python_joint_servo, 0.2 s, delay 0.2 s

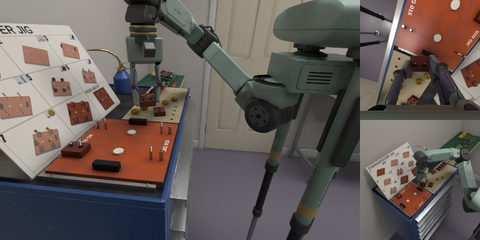R joints 48 119 -61 106 -52 106 -44, 590 103 96, 0 -1 -100, 91 41 0, 43. Torso joints 574. Base. Camera 448 582 260, 9 -90 -43, -99 -11 3
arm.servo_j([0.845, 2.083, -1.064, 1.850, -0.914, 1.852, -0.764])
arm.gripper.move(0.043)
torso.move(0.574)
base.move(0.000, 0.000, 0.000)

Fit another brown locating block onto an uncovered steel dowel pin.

arm.servo_j([0.543, 2.084, -1.075, 1.831, -0.924, 1.845, -0.259])
arm.gripper.move(0.032)
